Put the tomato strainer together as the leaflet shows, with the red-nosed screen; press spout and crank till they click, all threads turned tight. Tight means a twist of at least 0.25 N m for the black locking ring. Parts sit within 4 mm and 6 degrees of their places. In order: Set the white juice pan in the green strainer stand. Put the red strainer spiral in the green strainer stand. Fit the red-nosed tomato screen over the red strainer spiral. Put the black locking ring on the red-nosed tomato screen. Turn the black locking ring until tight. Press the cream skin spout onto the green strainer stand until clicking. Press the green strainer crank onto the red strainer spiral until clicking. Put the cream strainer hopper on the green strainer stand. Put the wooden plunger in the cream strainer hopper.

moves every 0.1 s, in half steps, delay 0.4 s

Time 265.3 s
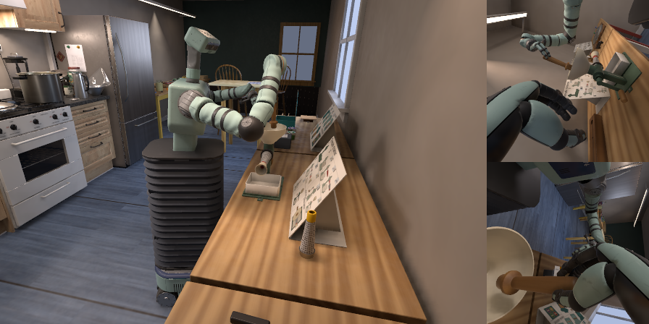C521 R534546562543585530444499583016t512525604i521552605m505554605e508557486 L529577660545580460501544590023t513478605i520443605m505443605e447567727

hold
hold
R497504499499500503500
R496514500498500505500
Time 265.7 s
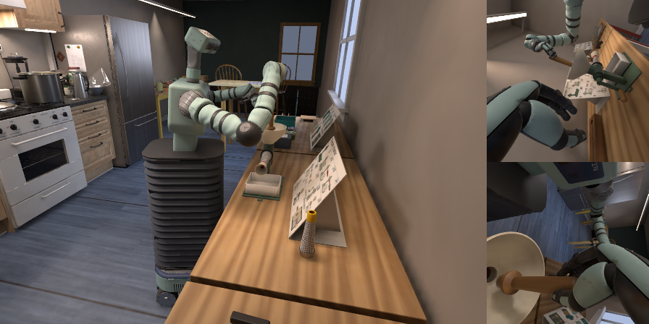C521 R533552562542586530443499582016t512525604i521552605m505554605e506561485 L529577660545580460501544590023t513478605i520443605m505443605e447567727

R497522502498500508500
R497528502498500508500
R497532499
R497534499498500501500
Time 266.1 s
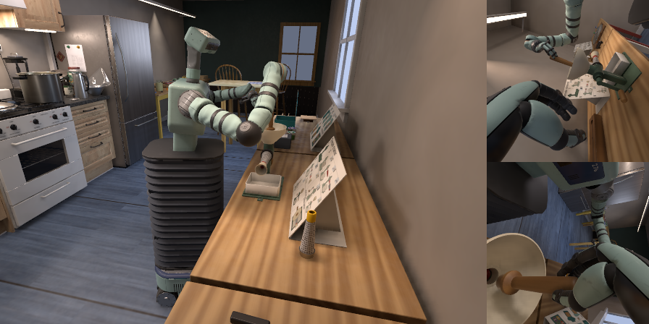C521 R533553562540587529442499581016t512525604i521552605m505554605e506561485 L529577660545580460501544590023t513478605i520443605m505443605e447567727

R497530499e493530504
R497526499
R497520499
R496514497
